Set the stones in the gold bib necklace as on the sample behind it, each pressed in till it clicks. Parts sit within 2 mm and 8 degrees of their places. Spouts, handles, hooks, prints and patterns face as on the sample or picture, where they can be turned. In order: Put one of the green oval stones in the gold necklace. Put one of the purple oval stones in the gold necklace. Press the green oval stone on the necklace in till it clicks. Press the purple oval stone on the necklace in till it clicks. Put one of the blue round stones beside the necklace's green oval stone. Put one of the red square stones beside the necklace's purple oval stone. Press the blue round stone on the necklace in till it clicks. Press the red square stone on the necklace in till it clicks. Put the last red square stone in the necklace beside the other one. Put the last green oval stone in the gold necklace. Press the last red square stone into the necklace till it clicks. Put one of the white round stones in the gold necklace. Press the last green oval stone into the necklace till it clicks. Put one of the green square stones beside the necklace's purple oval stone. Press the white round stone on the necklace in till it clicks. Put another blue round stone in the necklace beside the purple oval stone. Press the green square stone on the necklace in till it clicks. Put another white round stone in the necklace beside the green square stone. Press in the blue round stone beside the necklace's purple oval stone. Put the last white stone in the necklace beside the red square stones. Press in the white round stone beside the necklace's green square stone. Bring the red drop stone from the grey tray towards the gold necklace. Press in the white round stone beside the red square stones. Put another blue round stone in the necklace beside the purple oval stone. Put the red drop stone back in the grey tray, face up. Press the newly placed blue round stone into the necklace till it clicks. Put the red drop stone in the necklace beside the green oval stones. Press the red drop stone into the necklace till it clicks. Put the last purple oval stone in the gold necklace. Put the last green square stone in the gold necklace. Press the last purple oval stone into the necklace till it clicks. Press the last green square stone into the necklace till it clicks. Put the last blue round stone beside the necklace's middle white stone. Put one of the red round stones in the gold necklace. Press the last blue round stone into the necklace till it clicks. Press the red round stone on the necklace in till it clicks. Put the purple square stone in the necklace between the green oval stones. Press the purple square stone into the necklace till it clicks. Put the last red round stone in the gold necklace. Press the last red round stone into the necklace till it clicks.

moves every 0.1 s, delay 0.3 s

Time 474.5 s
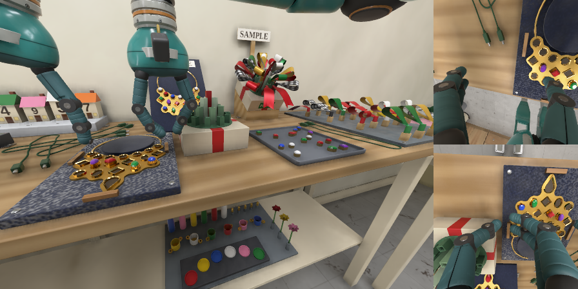C523 R479520318499600501409500459013t500484645i512514646m488514646e554468314 L429515302475596492592526529126t500575645i512426647m488426647e391443256 E484523

R549498523500496499500
R548500525500496499500
R547503528500497500500
R546507530500497500500
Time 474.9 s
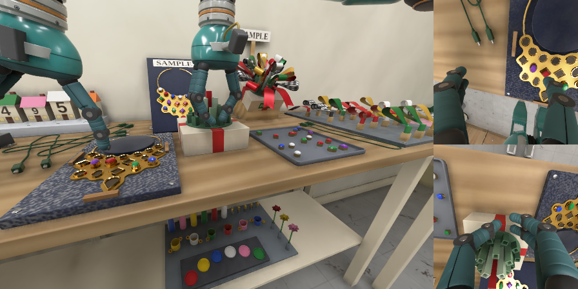C523 R498517326499600500412499453013t500484645i512514646m488514646e574466312 L433518303475596492592526529126t500575645i512426647m488426647e394445259 E484523

R545511530500497499500e525499489
R542515530500497499500e519500491
R538519528501497500500
R531522522
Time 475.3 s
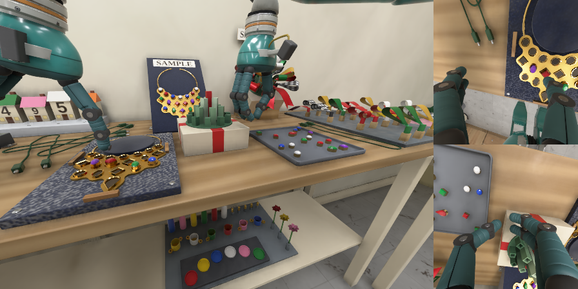C523 R519518337499600500415499448013t500484645i512514646m488514646e589466308 L433518303475597492592526529126t500575645i512426647m488426647e394445259 E484523

R523519517501498500500
R514515510
R507511505
R502506502
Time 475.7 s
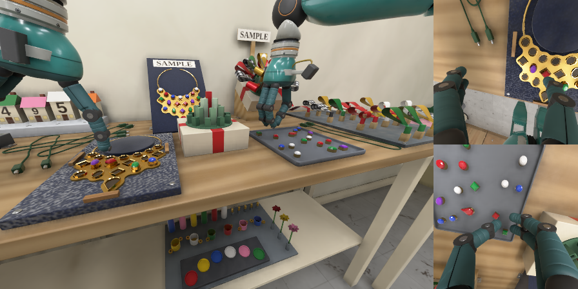C523 R538526351500600500417500444013t500484645i512514646m488514646e597468304 L433518303475597492592526529126t500575645i512426647m488426647e394445259 E484523

hold
R500501500
hold
hold
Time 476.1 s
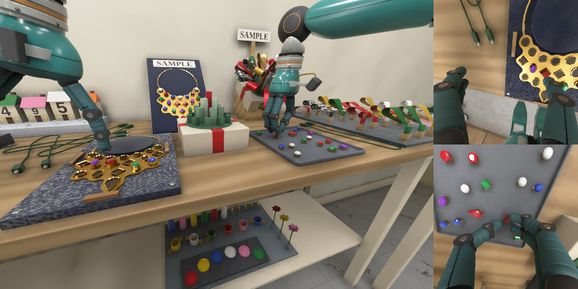C523 R542531354500600500418500443013t500484645i512514646m488514646e598470304 L433518303475597492592526529126t500575645i512426647m488426647e394445259 E484523

hold
R500503500t500496500i500505500m500505500
R500506500500501500500
R501508500
R500507500
